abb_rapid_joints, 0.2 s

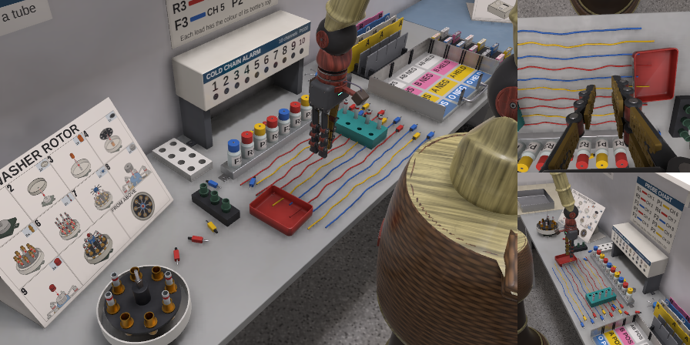R joints 29 8 43 111 3 17 -11, 384 -189 159, 1 1 -100, 35 93 1, 24. Torso joints 411. Base. Camera 175 729 871, 29 -70 -65, -93 -38 0
MoveAbsJ [28.9,8.4,43.3,110.7,3.1,17.4,-11.1], vmax, fine, tool0;
g_MoveTo 24.0;
Set_torso [411.3];
Set_base [0.0,0.0,0.0];

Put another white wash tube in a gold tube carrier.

MoveAbsJ [37.3,10.9,42.7,108.0,-1.5,18.1,-15.1], vmax, fine, tool0;
Set_base [0.1,-0.3,0.0];
